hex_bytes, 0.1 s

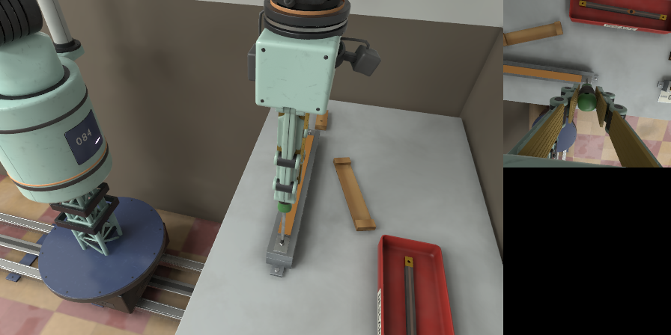R 56 382 381, 0 100 0, -27 0 -96, 32. Camera 600, 0 68 73, 100 1 0

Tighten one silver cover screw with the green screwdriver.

8007FF80080180C888FFD
